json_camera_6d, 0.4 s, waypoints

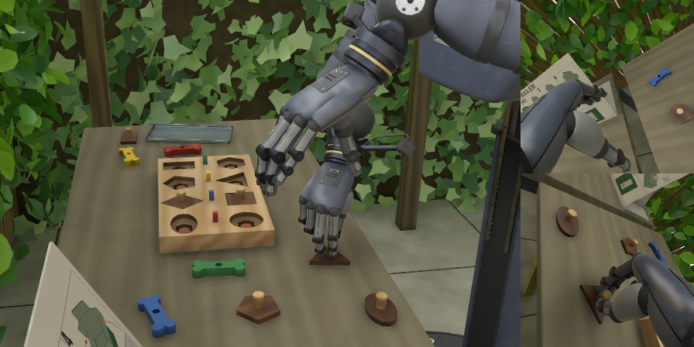R 119 122 1133, -5 93 37, -45 31 -84, 9, tips 15 34 125, 24 57 126, 6 59 125, -10 40 66, -21 39 60. L 61 -1 804, -1 91 40, 95 -12 29, 96, tips 15 12 123, 21 -106 124, 4 -106 125, -13 -107 122, -28 -104 102. Base. Camera 594, 1 -92 -40
{"right": {"position": [0.119, 0.122, 1.133], "rotation": [0.894, 0.208, -0.397, -0.446, 0.312, -0.839], "gripper": 0.009, "thumb": [0.015, 0.034, 0.125], "index": [0.024, 0.057, 0.126], "middle": [0.006, 0.059, 0.125], "ring": [-0.010, 0.040, 0.066], "little": [-0.021, 0.039, 0.060]}, "left": {"position": [0.061, -0.001, 0.804], "rotation": [-0.317, -0.384, 0.867, 0.948, -0.123, 0.292], "gripper": 0.096, "thumb": [0.015, 0.012, 0.123], "index": [0.021, -0.106, 0.124], "middle": [0.004, -0.106, 0.125], "ring": [-0.013, -0.107, 0.122], "little": [-0.028, -0.104, 0.102]}, "base": [0.000, 0.000, 0.000]}

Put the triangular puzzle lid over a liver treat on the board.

{"right": {"position": [0.118, 0.111, 1.129], "rotation": [0.894, 0.208, -0.397, -0.446, 0.313, -0.839], "gripper": 0.000, "thumb": [0.016, 0.043, 0.121], "index": [0.023, 0.053, 0.124], "middle": [0.006, 0.057, 0.124], "ring": [-0.010, 0.040, 0.064], "little": [-0.021, 0.039, 0.057]}, "left": {"position": [0.061, -0.001, 0.804], "rotation": [-0.317, -0.384, 0.867, 0.948, -0.123, 0.292], "gripper": 0.096, "thumb": [0.015, 0.012, 0.123], "index": [0.021, -0.106, 0.124], "middle": [0.004, -0.106, 0.125], "ring": [-0.013, -0.107, 0.122], "little": [-0.028, -0.104, 0.102]}, "base": [0.000, 0.000, 0.000]}
